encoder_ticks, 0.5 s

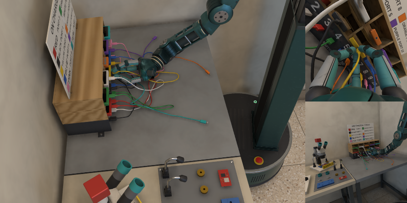R joints -9 14 41 104 -50 -61, 575 193 85, 92 38 9, 30 -84 46, 4, tips 0 -10 153, 14 8 156, -5 3 153. Torso joints 726. Base. Camera 245 1081 1058, 13 -61 -78, -99 -14 -6
1949,2204,2511,3232,1482,1360,4,0,-10,153,14,8,156,-5,3,153,726,0,0,2048

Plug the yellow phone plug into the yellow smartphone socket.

1947,2200,2519,3230,1483,1363,0,0,-8,153,8,5,154,3,-1,148,726,0,0,2048
